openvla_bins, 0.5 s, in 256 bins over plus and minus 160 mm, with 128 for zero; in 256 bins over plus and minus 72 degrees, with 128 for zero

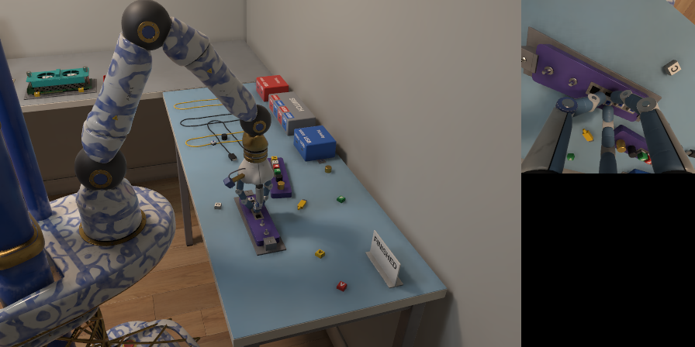R -13 83 1248, -1 83 56, -25 -54 80, 12, tips 0 -13 146, 12 6 147, -14 8 146. Base. Camera 806, 1 -83 -55

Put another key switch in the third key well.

128 133 131 128 129 129 0 128 128 128 128 128 128 128 128 128 128 128 128
